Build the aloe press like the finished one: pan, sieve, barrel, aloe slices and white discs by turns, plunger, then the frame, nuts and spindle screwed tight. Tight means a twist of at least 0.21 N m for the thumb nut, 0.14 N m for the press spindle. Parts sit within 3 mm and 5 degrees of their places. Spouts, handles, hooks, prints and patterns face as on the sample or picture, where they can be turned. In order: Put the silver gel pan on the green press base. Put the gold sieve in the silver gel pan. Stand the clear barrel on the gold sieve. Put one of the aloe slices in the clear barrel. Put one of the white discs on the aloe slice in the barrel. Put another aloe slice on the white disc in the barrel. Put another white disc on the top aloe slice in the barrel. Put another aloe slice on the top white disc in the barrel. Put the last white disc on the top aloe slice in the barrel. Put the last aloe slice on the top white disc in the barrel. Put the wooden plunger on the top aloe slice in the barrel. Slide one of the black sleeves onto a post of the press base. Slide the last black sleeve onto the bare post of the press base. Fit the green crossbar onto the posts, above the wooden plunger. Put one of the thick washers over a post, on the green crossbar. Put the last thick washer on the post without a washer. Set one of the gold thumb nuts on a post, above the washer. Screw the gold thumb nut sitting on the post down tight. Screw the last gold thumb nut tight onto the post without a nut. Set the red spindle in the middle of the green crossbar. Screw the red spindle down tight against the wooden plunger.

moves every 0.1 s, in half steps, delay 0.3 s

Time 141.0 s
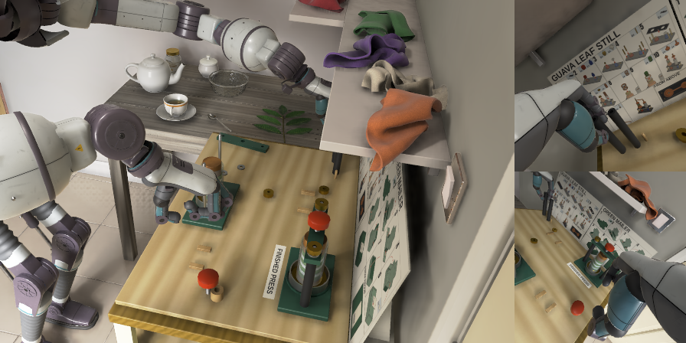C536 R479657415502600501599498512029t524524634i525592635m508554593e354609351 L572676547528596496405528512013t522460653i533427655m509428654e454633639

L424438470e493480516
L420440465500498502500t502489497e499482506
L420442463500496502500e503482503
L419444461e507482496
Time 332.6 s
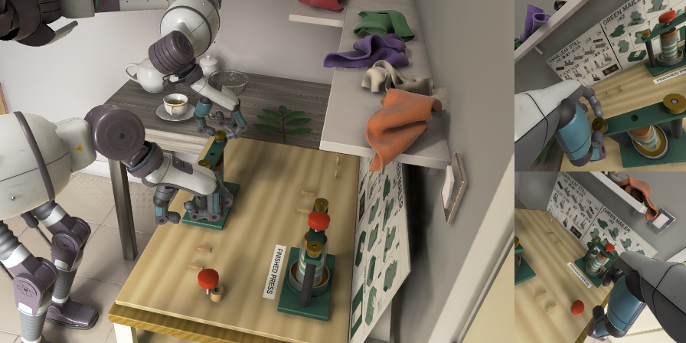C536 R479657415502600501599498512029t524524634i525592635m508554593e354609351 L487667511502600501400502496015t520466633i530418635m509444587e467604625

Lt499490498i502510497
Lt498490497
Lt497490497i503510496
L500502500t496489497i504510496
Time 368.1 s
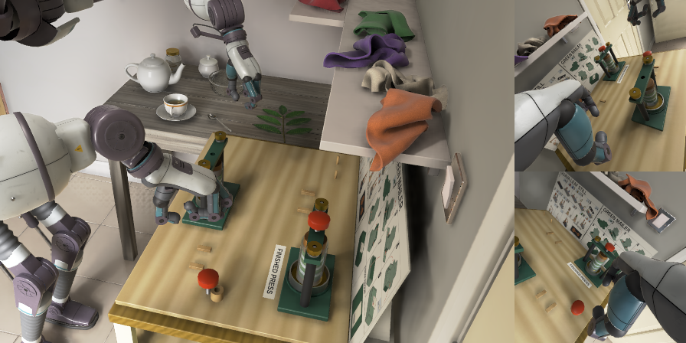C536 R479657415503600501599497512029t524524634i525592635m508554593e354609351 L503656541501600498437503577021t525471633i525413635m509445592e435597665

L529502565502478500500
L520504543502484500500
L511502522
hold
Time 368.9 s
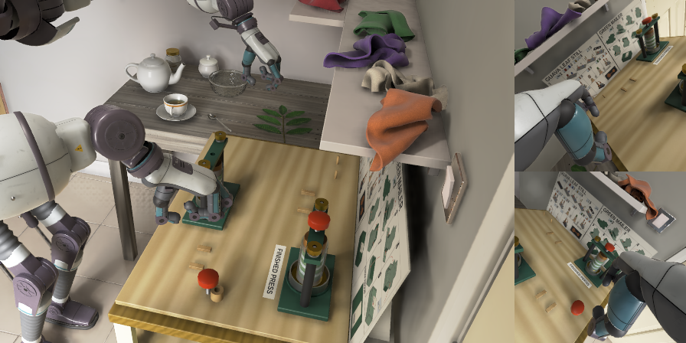C536 R479657415502600501599498512029t524524634i525592635m508554593e354609351 L514657567501600498416502555021t525471633i525413635m509445592e422598674

R511558502
R515578501
R517590502
R516592507e520528508
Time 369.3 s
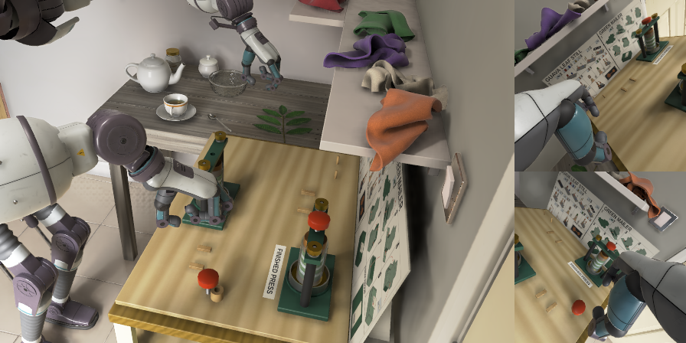C536 R480660415502600501599498512030t524523635i524593636m508554593e355610351 L514657567501600499416502555021t525471633i525413635m509445592e422598674

R516586507e520526508
R513576505e518526508
R512558506
R507538503
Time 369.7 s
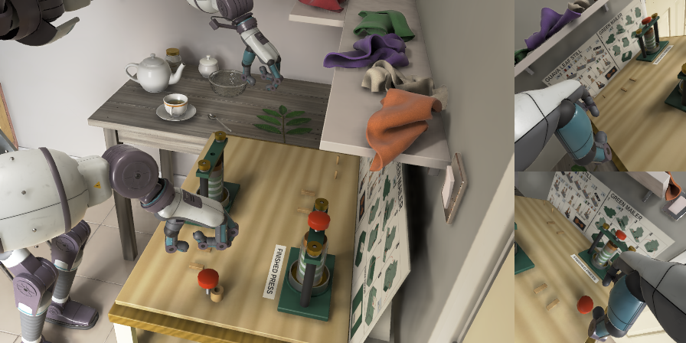C536 R483676416502600501599498512030t524523635i524593637m508554593e358616353 L514657567501600499416502555021t525471633i525413635m509445592e422599674

R502518502
hold
hold
R500500500
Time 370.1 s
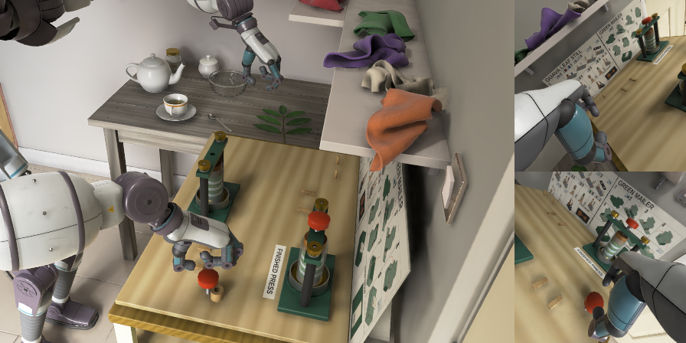C536 R486692417502600501599498512030t524523635i524593637m508554593e362621354 L514657567501600499416502555021t525471633i525413635m509445592e422599674

R502502500
R502512498
R499522496498498502500
R498530498
R500530500500500500500
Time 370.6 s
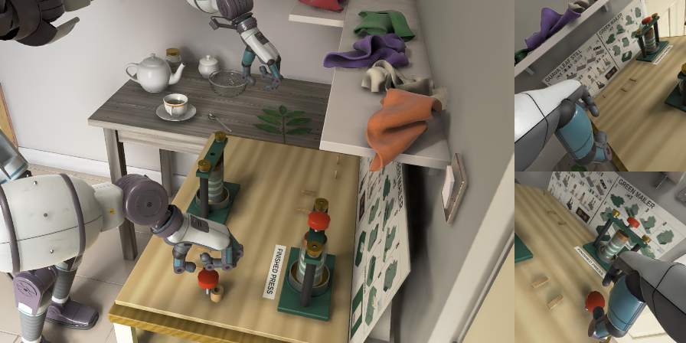C536 R486692417502600501599498512030t524523635i524593637m508554593e362621354 L514657567501600499416502555021t525471633i525413635m509445592e422599674

R500524500
R500516498
hold
R500504500
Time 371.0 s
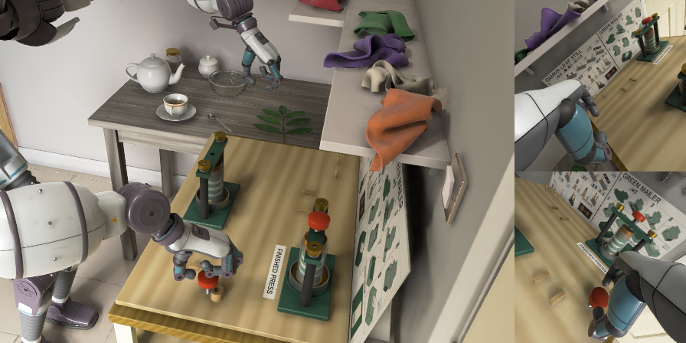C536 R486698417501600500599499513030t524523635i524593637m508554593e362624355 L514657567501600499416502555021t525471633i525413635m509445592e422599674

hold
hold
Rt500501498i500499498
Rt501505498i501495498
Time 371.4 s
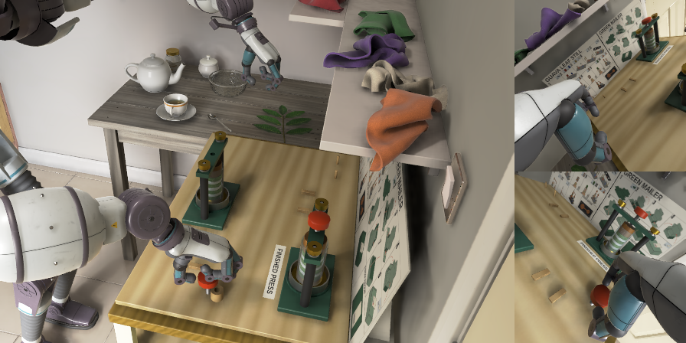C536 R486700416502600500599498513030t524523635i524593637m508554593e362624355 L514657567501600499416502555021t525471633i525413635m509445592e422599674

hold
Rt500503500i500495500
Rt500499501i500498500
Rt500503500i501495498m500500497
Rt500508498i501492497m500499496
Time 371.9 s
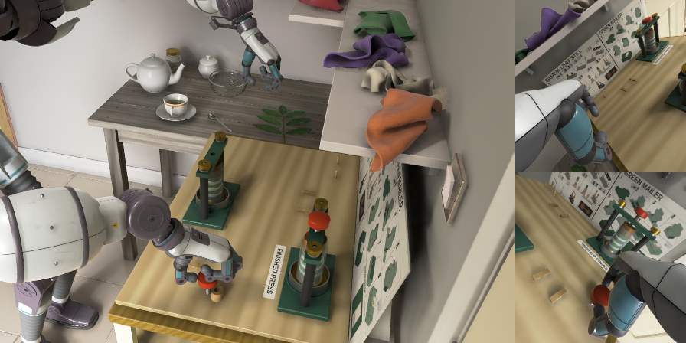C536 R486701416502600500599498513025t524526633i525590635m508554593e362625355 L514657567501600499416502555021t525471633i525413635m509445592e422599674

Rm500500496
R500498500t501511497i502490498m500500496
R496484501m500500496
R493470504m500500496
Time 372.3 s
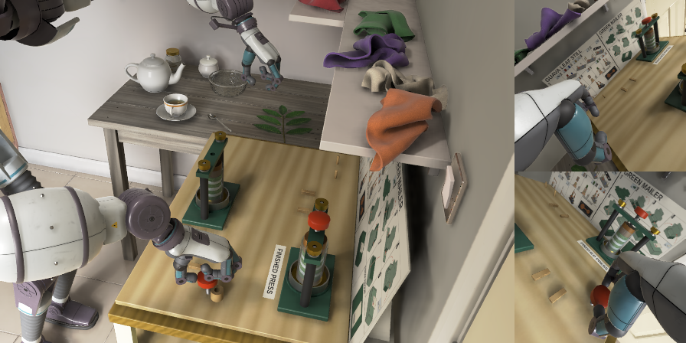C536 R486701416502600500599498513024t524527634i525588634m508554590e362625355 L514657567501600499416502555021t525471633i525413635m509445592e422599674

R497464513i501490497m500500496 L500498500
R503460530500498500500
R510450553m500500496e532488507
R516442572500498500500e548488512
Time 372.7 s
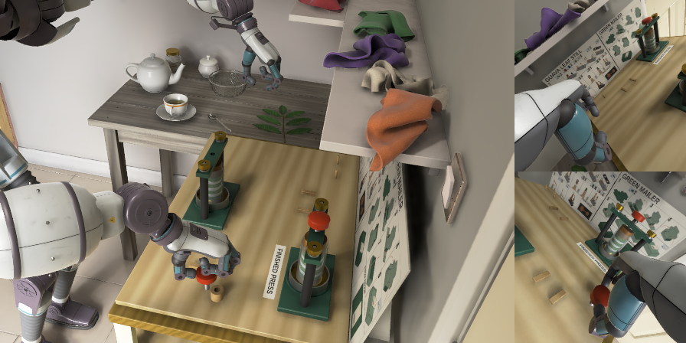C536 R485696417502600500599498513023t524527633i526588635m508554585e361623355 L514657567501600499416502555021t525471633i525413635m509445592e422599674

R517438584500496500500e557492516
R516438589m500502498e562494519
R514438589500498502500e567492524
R512438590500496502500e567490526
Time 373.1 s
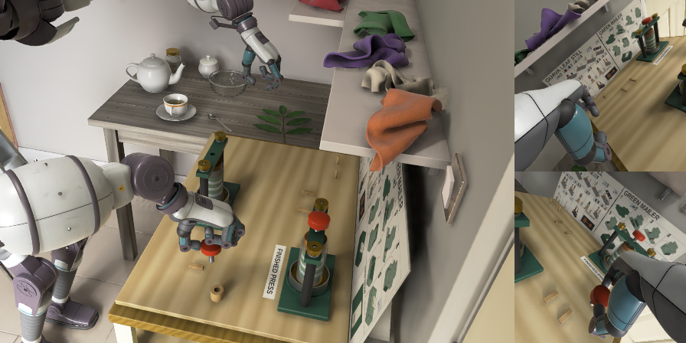C536 R488685429502600500599498514023t524527633i525588635m509554580e367621356 L514656566501600499416502555021t525471633i525413635m509445592e423598674

R510438592e570486529
R508442592500498500500
R503442594500496500500
R497446595500496500500
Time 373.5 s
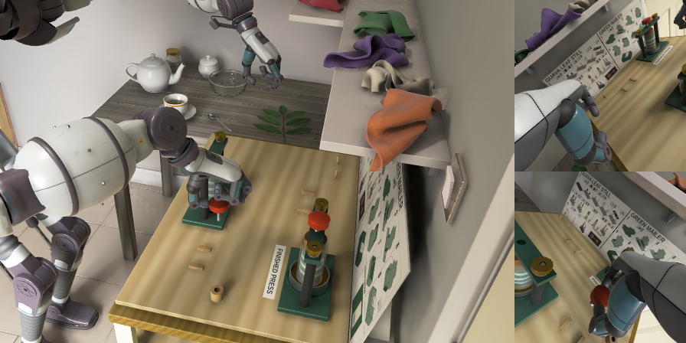C536 R490672449501600501599498517024t524527633i525588635m508556579e381620361 L514656566501600499416502555021t525471633i525413635m509445592e423598674

R491448596e568482540
R485452598500498500500e569478544
R478460593500496500500e563480545
R472472584500496500500
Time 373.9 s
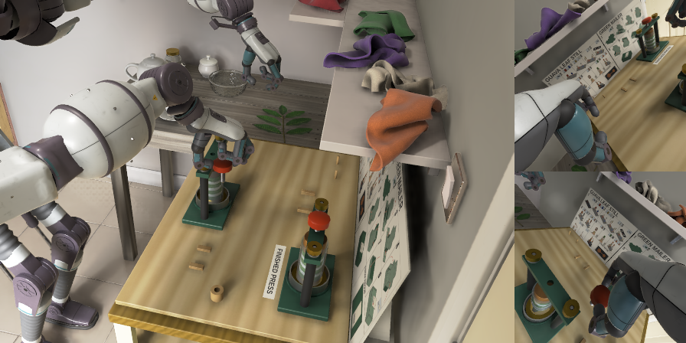C536 R491660470502600501598498519024t524528633i525588635m508556579e397617368 L514656567501600499416502555021t525471633i525413635m509445592e423598674

R473484563
R478494540
R488498519
hold
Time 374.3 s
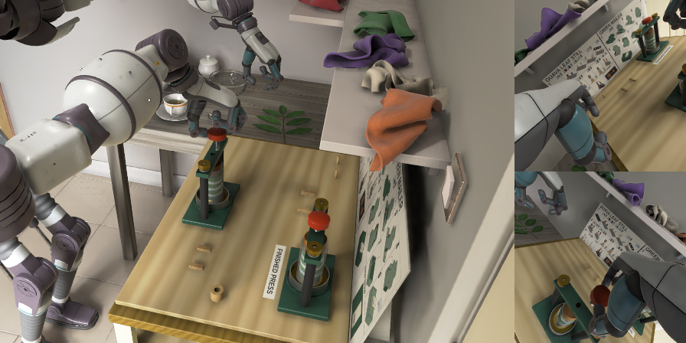C536 R486652487502600500598498521024t524528633i525588635m508556579e410613378 L514656567501600499416502555021t525471633i525413635m509445592e423598674

hold
hold
R500510500500498502500
R498522500501500504500
R498528500501500504500
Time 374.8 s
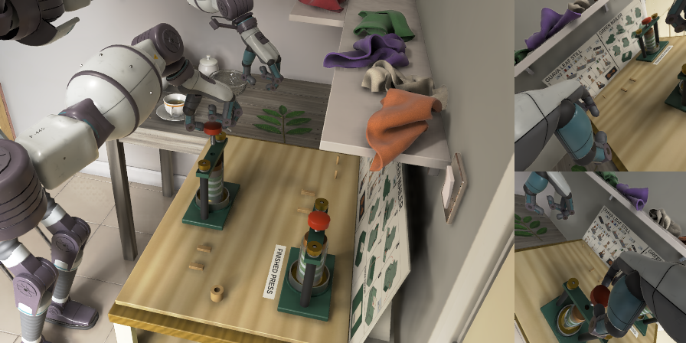C536 R483652493502600500598498521024t524528633i525588635m508556579e414614381 L514656566501600499416502555021t525471633i525413635m509445592e423598674

R500526500
R500516498
hold
hold
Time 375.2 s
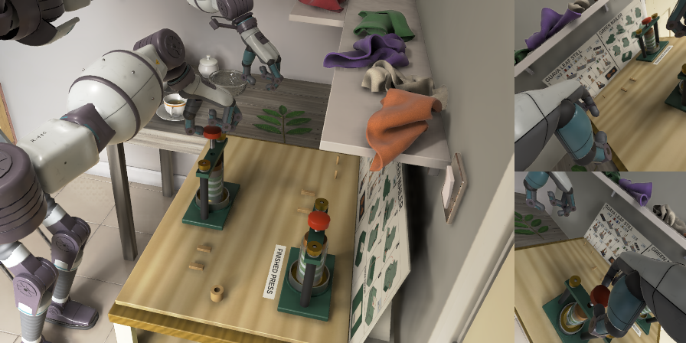C536 R483656493500600501598500521024t524528633i525588635m508556579e413616381 L514656567501600499416502555021t525471633i525413635m509445592e422598674

hold
hold
R502504502
R502508502
R500510502
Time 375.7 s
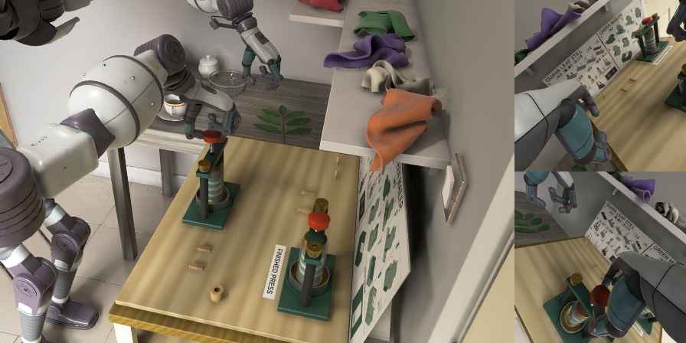C536 R483658493500600501598500521024t524528633i525588635m508556579e413617380 L514656567501600499416502555021t525471633i525413635m509445592e422598674

R500510500
R500510500
R500510500e498500498
R500506500e500496498
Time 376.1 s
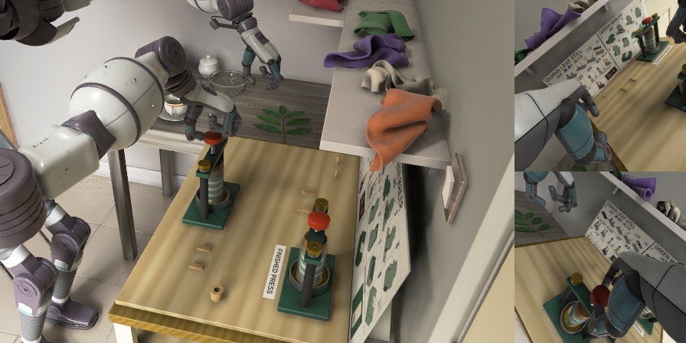C536 R483659493500600501598500521024t524528633i525588635m508556579e413618381 L514656567501600499416502555021t525471633i525413635m509445592e422598674

R500498502e503504503
hold
hold
hold
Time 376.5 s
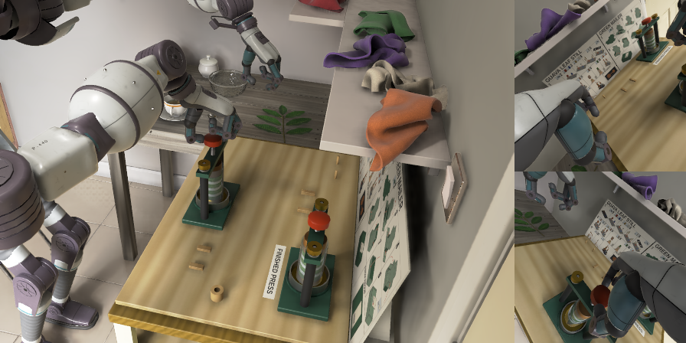C536 R483660493500600501598500521024t524528633i525588635m508556579e412618380 L514656566501600499416502555021t525471633i525413635m509445592e423598674

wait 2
Rt501505499i501496499m500500501
Rt500498500i500504500m500500503
Rt499497500i502505500
R500500502t492498500i508502500m500500503
Rt485501500i515497500m500500503
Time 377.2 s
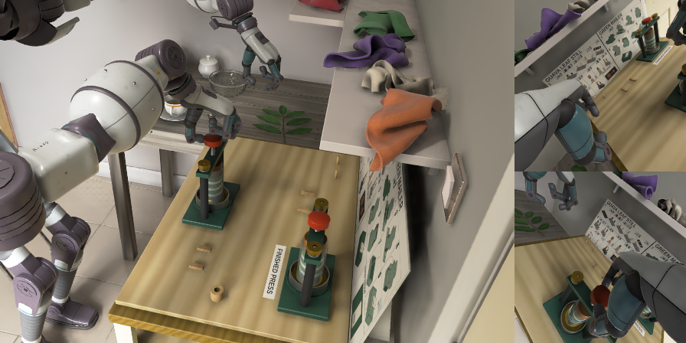C536 R483660493500600501598500521024t524527634i525588635m508556579e413619381 L514656566501600499416502555021t525471633i525413635m509445592e422599674

Rt481506500i518493500
Rt486507500i512493500m500500502
Rt495508499i504493499
Rt503510499i497491498m500500502
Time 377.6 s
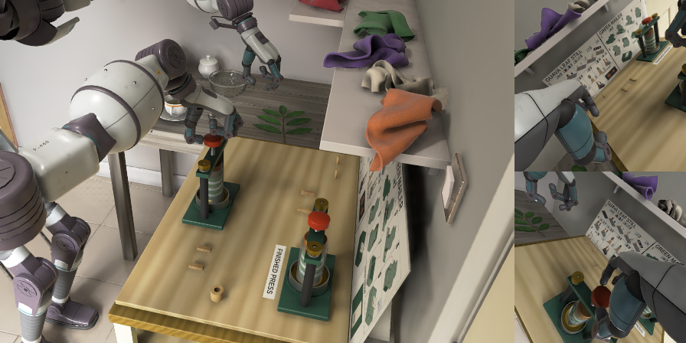C536 R483660493500600501598500522028t516525634i534591636m508556583e413619381 L514656567501600499416502555021t525471633i525413635m509445592e422599674

Rt506511498i494490497
Rt507508499i495493498
Rt508506499i495494498
Rt510505499i494495498
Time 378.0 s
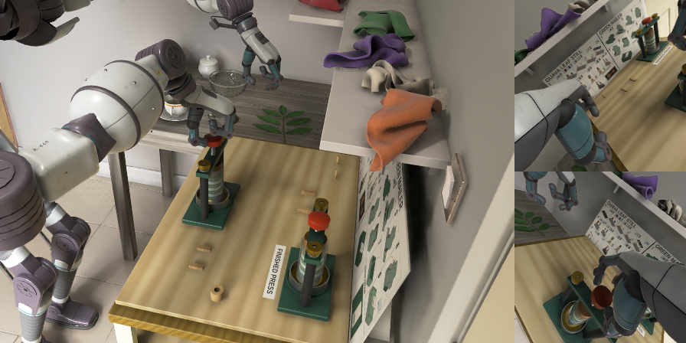C536 R483660493500600501598500521015t503534633i545581635m508556585e413619381 L514656566501600499416502555021t525471633i525413635m509445592e422599674

Rt511505498i492496497
Rt512504497i491496497m500500501
Rt513504497i491495497
Rt513504497i491493497
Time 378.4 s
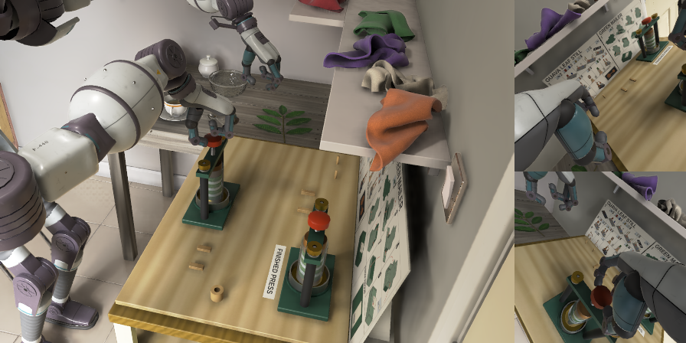C536 R483660493500600501598500521015t506534634i542582635m508556586e413619381 L514656566501600499416502555021t525471633i525413635m509445592e422598674

Rt512505496i492491496
Rt509506496i494491497
Rt504498498i496500499
Rt502497499i499503500
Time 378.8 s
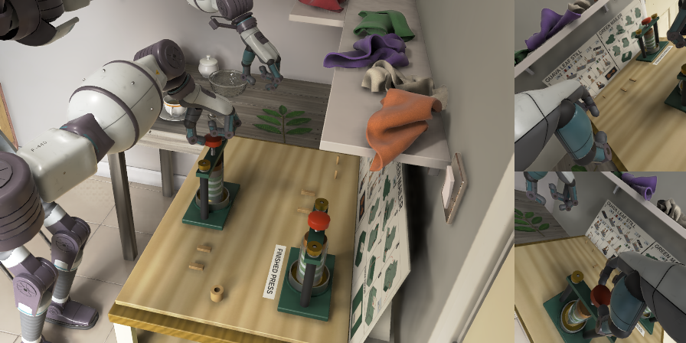C536 R483660492500600501598500521021t517531635i532588636m508556587e412619380 L514656566501600499416502555021t525471633i525413635m509445592e423599674

Rt501497499i501504500
R500500502t496498499i505502500
Rt487501500i512499500
Rt481504500i517494500
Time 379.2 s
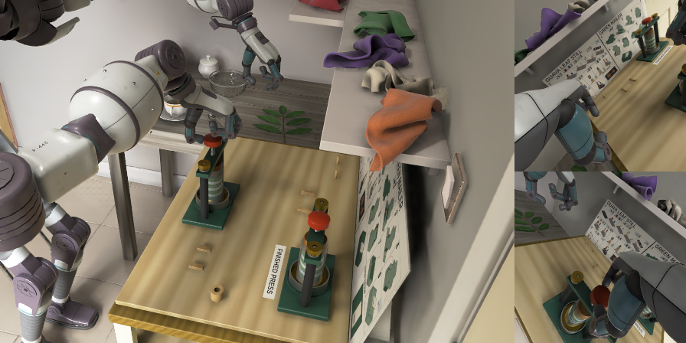C536 R483660493500600501598500522026t523526634i525590635m508556587e412619380 L514656566501600499416502555021t525471633i525413635m509445592e423599674

Rt483507500i515493500
Rt491508499i507492499
Rt500509499i500492498
Rt506510499i496490498
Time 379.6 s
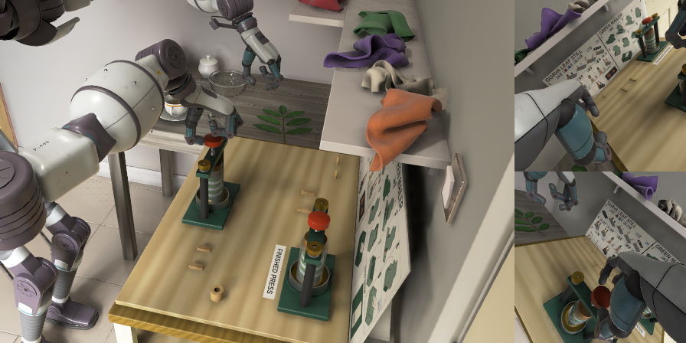C536 R483660493500600501598500522026t511526634i538590636m508556587e413619381 L514656567501600499416502555021t525471633i525413635m509445592e422599674

Rt508508499i495492498
Rt508507499
Rt509506499i494495498
Rt510505498i492495497
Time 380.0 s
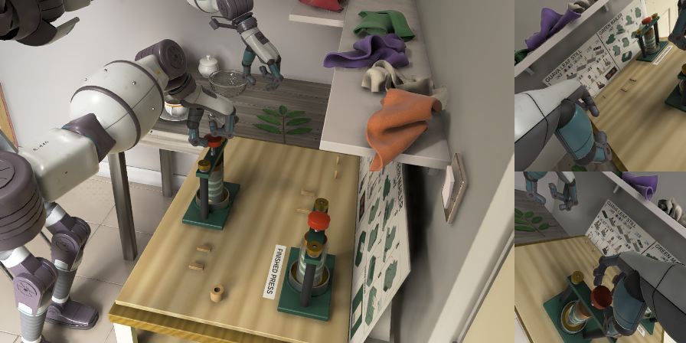C536 R483660493500600501598500521013t503535634i544581635m508556587e413619381 L514656566501600499416502555021t525471633i525413635m509445592e422599674

Rt512504498i491496497
Rt514504497i491495497
Rt514504497i491494497
Rt513505496i492492496
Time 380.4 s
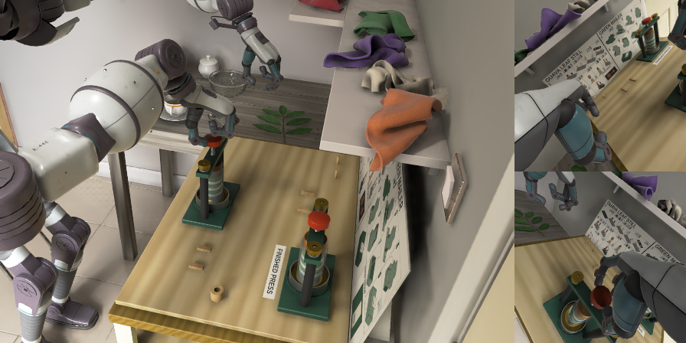C536 R483660493500600501598500522016t506534634i541583636m508556587e413619381 L514656566501600499416502555021t525471633i525413635m509445592e423599674

Rt510506496i493491497
Rt505498498i495499499
Rt503497499i498501500
Rt502497499i500504500
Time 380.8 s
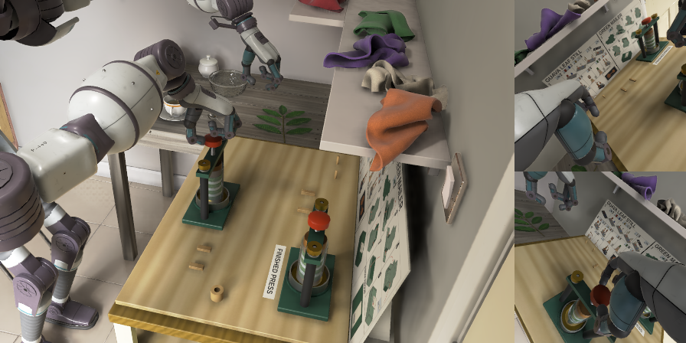C536 R483660492500600501598500521022t519530635i530589636m508556587e412619380 L514656566501600499416502555021t525471633i525413635m509445592e423599674

Rt499498499i503503500
R500500502t491500500i510501500
Rt483503500i516496500
Rt481506500i517492500
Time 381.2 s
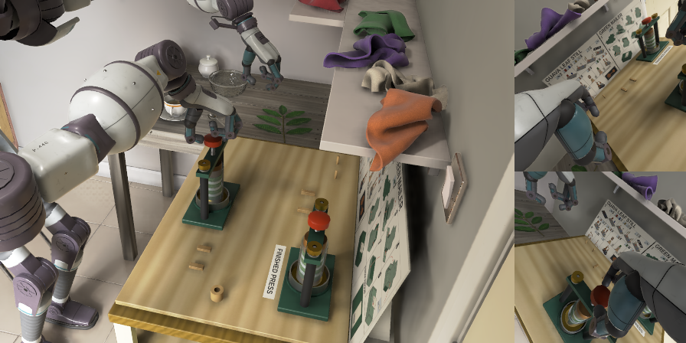C536 R483660493500600501598500522027t524526634i525591636m508556587e412619381 L514656567501600499416502555021t525471633i525413635m509445592e422599674

Rt487507499i510492499
Rt496508499i502492499
Rt504510499i496491498
Rt507510499i495490498
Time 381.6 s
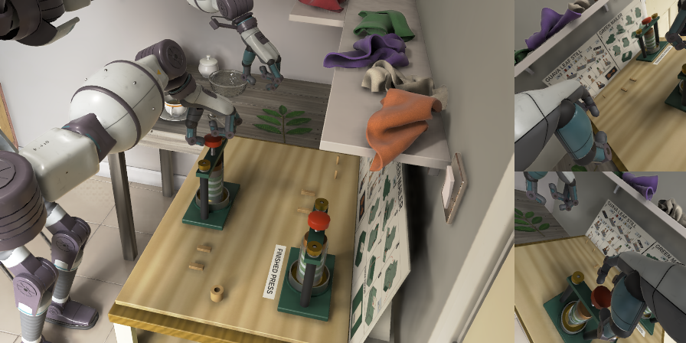C536 R483660493500600501598500522026t511527634i539590636m508556587e413619381 L514656567501600499416502555021t525471633i525413635m509445592e422599674

Rt508507499i495494498
Rt509506499
Rt510505498i493496497
Rt511505498i492496497
